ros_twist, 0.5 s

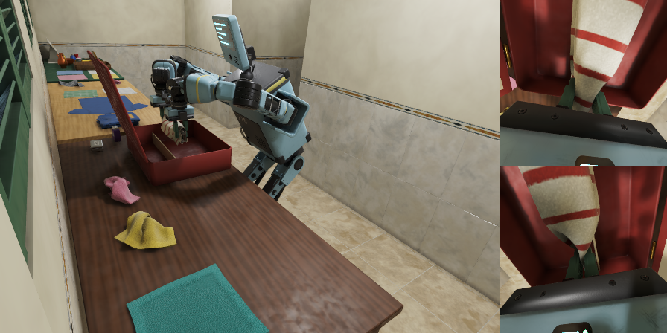R 527 -104 179, -1 0 -100, 100 1 -1, 6. L 525 114 179, -2 1 -100, -100 0 2, 28. Base. Camera 942 1284 654, -50 -74 -45, -84 53 6

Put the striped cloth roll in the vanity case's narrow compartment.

right_twist: {linear: {x: 0.000, y: 0.000, z: 0.000}, angular: {x: 0.00, y: 0.00, z: 0.00}}
right_gripper: {position: 0.004}
left_twist: {linear: {x: 0.000, y: 0.000, z: 0.000}, angular: {x: 0.00, y: 0.00, z: 0.00}}
left_gripper: {position: 0.021}
cmd_vel: {linear: {x: 0.001, y: -0.020}, angular: {z: 0.002}}
